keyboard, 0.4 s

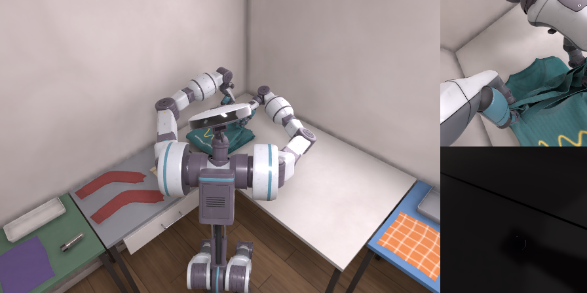R 76 1144 1484, -44 79 -42, -59 -61 -53, 0, tips 20 43 153, 32 62 155, 6 63 155. L -43 1152 1635, -46 79 -41, -58 -61 -53, 1, tips 20 -40 154, 29 -60 154, 5 -61 154. Base. Camera 1292, -3 66 75, 100 5 0

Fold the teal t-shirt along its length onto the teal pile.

R> d1 f3 w2 L> d1 f3 w1 x1
